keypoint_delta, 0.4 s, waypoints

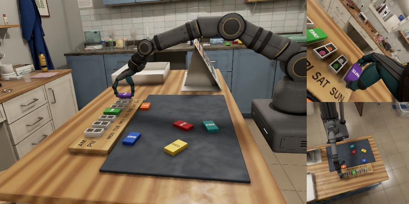R -138 283 896, 0 100 0, -98 0 18, 52, tips 13 7 105, 20 72 105, 5 72 105. Base. Camera 332, -2 34 94, 100 6 0

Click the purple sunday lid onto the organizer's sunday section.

R499508500489498501518500496t501528495i499485499m500485497 B500500500
